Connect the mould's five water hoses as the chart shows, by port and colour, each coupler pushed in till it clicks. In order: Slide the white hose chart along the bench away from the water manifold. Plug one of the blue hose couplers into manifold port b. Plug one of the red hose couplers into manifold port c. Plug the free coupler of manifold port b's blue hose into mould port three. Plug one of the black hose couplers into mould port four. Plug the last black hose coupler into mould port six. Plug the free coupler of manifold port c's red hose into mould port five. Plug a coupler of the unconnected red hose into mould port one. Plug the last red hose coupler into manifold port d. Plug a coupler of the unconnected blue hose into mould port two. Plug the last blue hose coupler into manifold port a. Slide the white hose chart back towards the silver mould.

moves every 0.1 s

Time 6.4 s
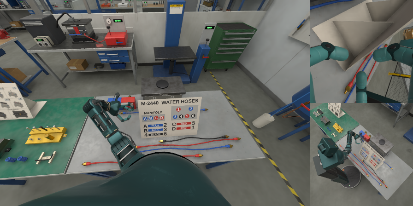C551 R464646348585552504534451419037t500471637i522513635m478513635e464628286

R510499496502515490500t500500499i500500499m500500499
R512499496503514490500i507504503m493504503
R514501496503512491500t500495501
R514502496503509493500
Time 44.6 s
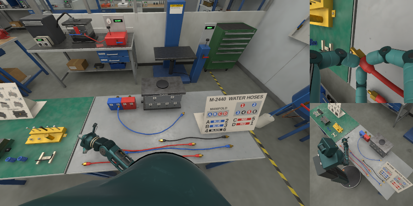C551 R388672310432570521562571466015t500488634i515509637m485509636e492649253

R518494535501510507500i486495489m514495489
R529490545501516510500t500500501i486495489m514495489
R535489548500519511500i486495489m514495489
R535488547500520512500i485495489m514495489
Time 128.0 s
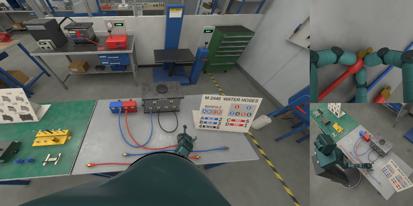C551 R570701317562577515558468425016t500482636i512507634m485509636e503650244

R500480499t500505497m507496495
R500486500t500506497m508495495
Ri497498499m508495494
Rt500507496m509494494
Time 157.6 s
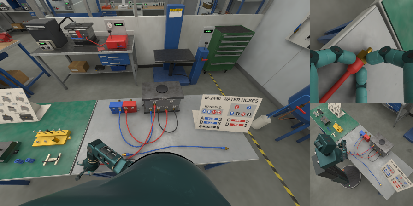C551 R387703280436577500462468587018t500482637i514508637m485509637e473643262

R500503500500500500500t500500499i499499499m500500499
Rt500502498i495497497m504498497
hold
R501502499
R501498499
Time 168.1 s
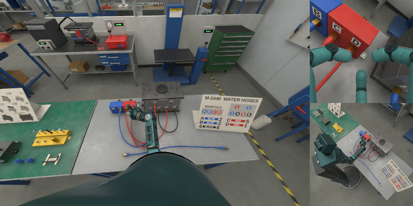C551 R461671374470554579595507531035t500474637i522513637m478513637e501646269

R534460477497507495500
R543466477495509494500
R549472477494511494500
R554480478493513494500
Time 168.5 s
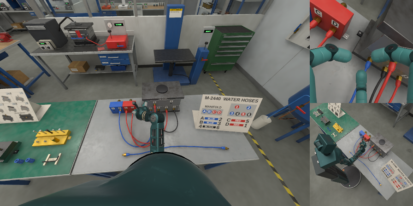C551 R481658364486561578599501517035t500474637i522513637m478513637e504648262

R557487479492514495500
R560494480492514496500
R561499481492514496500
R560503482492514497500
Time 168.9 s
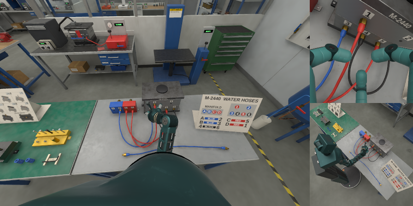C551 R507655354505570571600496497035t500474637i522513637m478513637e507649259

R560507482492515497500
R559511481493516497500
R558513480494516497500
R558514478494516497500
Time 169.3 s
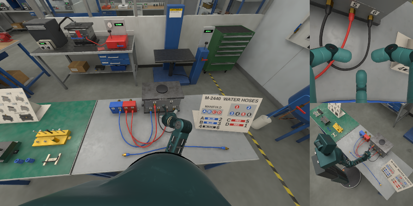C551 R533660345523576561596491475035t500474637i522513637m478513637e510649257

R557515478495516497500
R557517478495517497500
R557518477495517497500
R556517477495517496500
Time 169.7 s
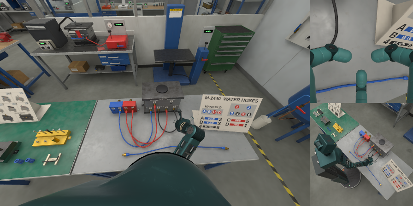C551 R558667335539579547587485453034t500475637i522513637m478513637e512649255

R556517476495517496500
R556518476495516497500
R556518477495516497500
R557517477496516497500
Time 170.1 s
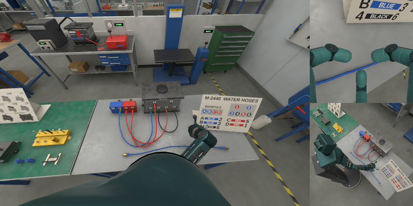C551 R583675324552580531573478435034t500475637i522513637m478513637e517649255

R557516476496515497500
R556516476496515497500
R556516476497515497500
R555517476497514497500
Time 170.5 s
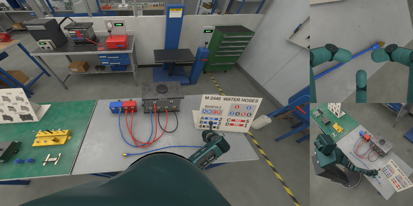C551 R607682312559579514556472422034t500475637i522513637m478513637e526646258

R553519477497513497500
R544520481498510498500
R533520486499507498500
R519517493500504499500
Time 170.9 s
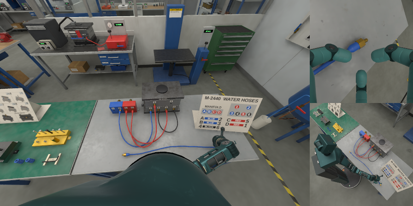C551 R624691304562578504544469416034t500475637i522513637m478513637e535643259

R508512497500502499500
R503505500
hold
R500500501
hold
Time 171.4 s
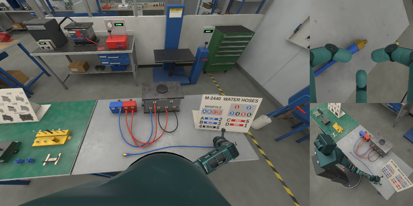C551 R626693304563578503543469415034t500475637i522513637m478513637e537642260

R501502500500501500500
R508509502500507500500
R514516504500513499500
R513518504499513499500
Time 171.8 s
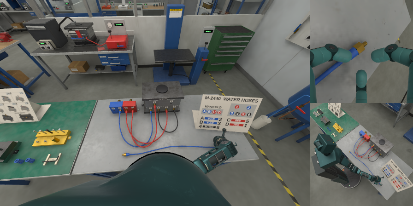C551 R629697305563577497534468411034t500475637i522513637m478513637e540640262

R508517503500509499500
R504512502
R501508500500501500500t500502500i497498500m503498500
R500504499t500505500i495497500m505497500
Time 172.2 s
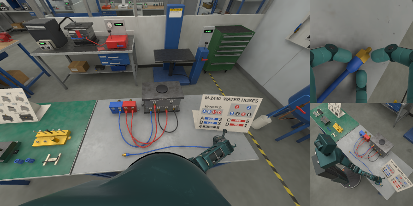C551 R631702305563577491526468409034t500475637i522513637m478513637e542638264

R499503499
R499503500t500504500i495497500m505497500
R500504500t500503500i495497500m505497500
Rt500504500i495497500m505497500
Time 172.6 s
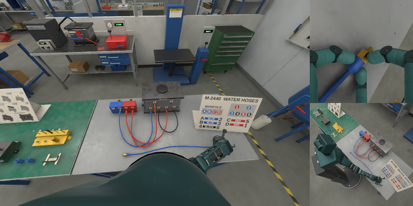C551 R632703305564577491526468409020t500480637i516509637m484509637e543638265

Rt500501500i495497500m501500500
Rt500501498i496498497m503498497
Rt500502497i495497496m505497496
Rt500502498
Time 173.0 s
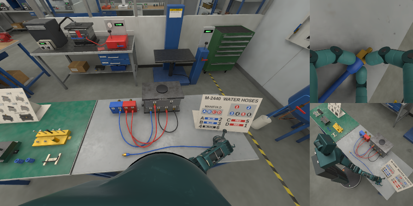C551 R632703305564576491526468409017t500481636i514508635m486508636e543638265

R498502500i497498498m504498497
R498498500i497498499m504497497
R499492500t500503498i497498499m505497496
R500483500t500505498i496498499m507496496
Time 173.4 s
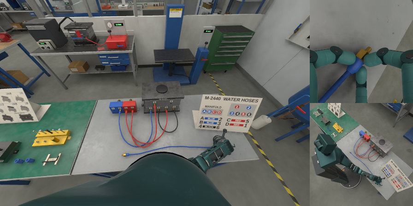C551 R631701305563577491526468409016t500481636i511507634m486508636e542638264

R500479500m508495495
R500486500t500506497i497498499m508495495
R500495500t500507496i497498499m509494493
Ri497498499m510493493
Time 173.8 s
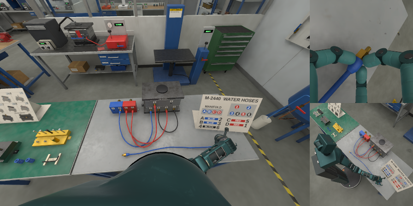C551 R631696305563577491526468409014t500481636i510506634m486508637e541639264

Rt500508495i497498499m510493492
Ri496497499m511492491
Rt500509494i496497498m511492490
Rt500510493i496497498m512491489
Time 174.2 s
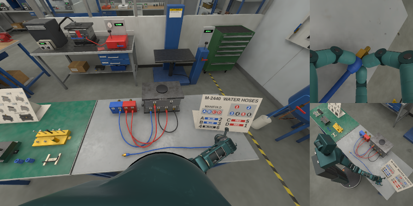C551 R631696305563577491526468409014t500481636i509505634m486508637e541639264

Rm512491489
Rm512490489
R498495503500499500500m512490489
R494488507500496501500i497497499m512490489
R484484516499490502500m512490488
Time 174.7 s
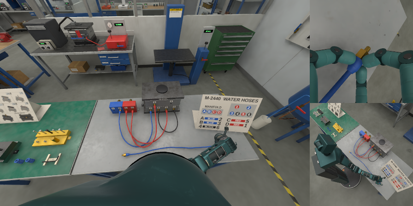C551 R630694307563577493529468410014t500481636i509505634m486508637e540639264

R473482526499483504500m512489488
R464485532500479505500i497498499m512489488
R460489534501477504500i497498499m512489488
R458494532502476504500m512489488
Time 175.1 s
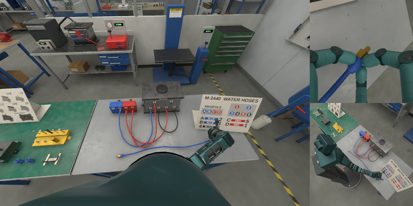C551 R618688318559580508552469420014t500481636i509505634m486508637e536641265

R456495530503475504500i498498500m512489488
R454493528504475503500t500510492i498498500m512488487
R452491526505476501500i498498500m512488487
R452489525505477500500i499498500m512488487
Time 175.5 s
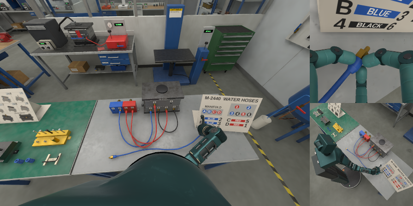C551 R596684333548581535581476446014t500481636i509505634m486508637e530643264

R452487524504477499500t500510493i499498501m512488488
R452485524504477498500i499498501m512488488
R453486525504477498500i499499501m512488487
R454487527504477498500m512488487
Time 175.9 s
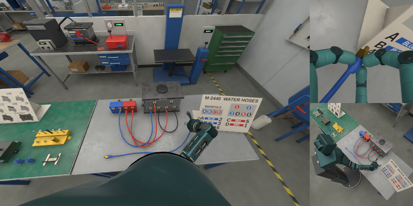C551 R575678345534577554594475476014t500481636i509505635m486508637e525645265

R455488529503477497500i499499500m512487486
R457489532503476497500m512487487
R458490534503476497500i500499500m511487487
R459491534503477497500i500499500m511487487
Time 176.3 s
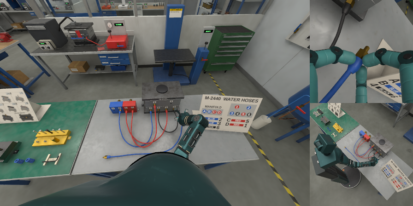C551 R555673359517573567595471508014t500481636i510506635m486508637e524643271

R459491535503478496500t500509493i500499501m510489489
R464493533502481496500t500510493i500499501m511488488
R471496529501485497500i500499501m512488488
R482500522501490498500t500510492i500499500m511488487
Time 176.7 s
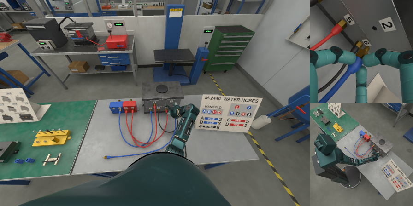C551 R539671373501570571587465534014t500481636i510506635m486508637e524639281

R492502514i500499500m511488487
R497501507500498500500i500499501m511488488
Rt500507495i501500501m508491492
Ri501500501m508491492
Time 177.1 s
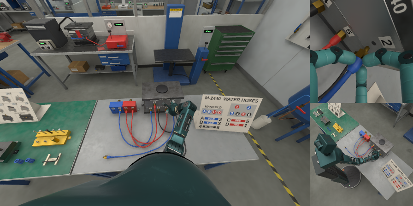C551 R537671377498570572585464538014t500481636i510506635m486508637e524637285

Rt500508494i501500501m509490491
Ri501499501m509491491
Ri500499501m509491491
Ri500499500m509491491
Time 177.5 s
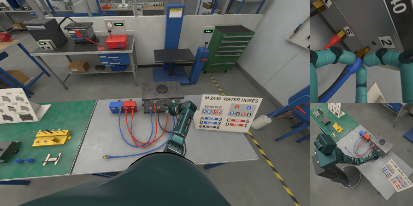C551 R537671377498570572585464538015t500481636i511506636m486508637e524637285

Ri500499500m509491491
R501500504i500499500m509491491
R503500510i500499500m509491491
R502500511i500499500m509491491
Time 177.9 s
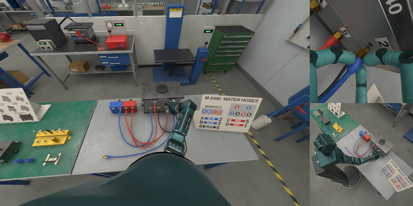C551 R538671380498570572585464537015t500481636i511506636m486508637e525636286

R500501507i500499500m509491491
R500500505i500499500m509491491
R500499505i500499500m509490491
R500499504t500509494i499498501m510490490
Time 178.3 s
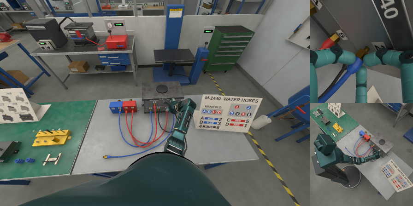C551 R537671382498570572585464538015t500481636i511506635m486508637e525635289

Rt500510493i498497500m511489489
Rt500511493i497497499m512488488
Ri498497499m512488488
Ri497497498m512488487
